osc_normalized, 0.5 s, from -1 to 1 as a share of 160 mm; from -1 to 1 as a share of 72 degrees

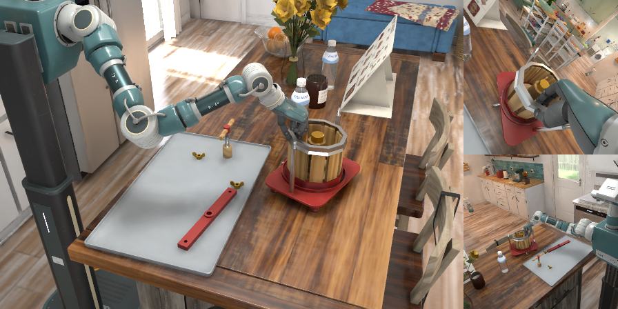R 119 -744 184, 2 1 -100, 48 -88 1, 0, tips 15 39 123, 23 54 125, 6 52 124, -10 43 56, -22 42 51. Base. Camera -1012 -1026 904, 77 32 -56, 37 -93 -2

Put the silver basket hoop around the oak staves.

[0.017, -0.019, 0.004, 0.000, 0.000, 0.000, 0.86, -0.007, -0.077, 0.021, 0.009, 0.054, 0.017, 0.001, 0.048, 0.015, 0.000, 0.000, 0.000, 0.000, 0.000, 0.000, 0.000, 0.000, 0.000]
